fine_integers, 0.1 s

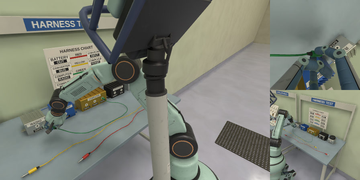R 532 337 78, 46 15 -87, 83 27 48, 19, tips 0 28 102, 12 1 141, -13 2 143. Base. Camera -201 460 638, 61 -64 -46, -71 -70 2
53245,33720,7837,16389,22514,5809,1949,0,2802,10179,1191,92,14137,-1311,203,14259,0,0,0

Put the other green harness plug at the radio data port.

54257,34806,7842,17931,20936,5524,494,0,2796,10183,-899,44,12947,868,-71,12997,-9,0,-1
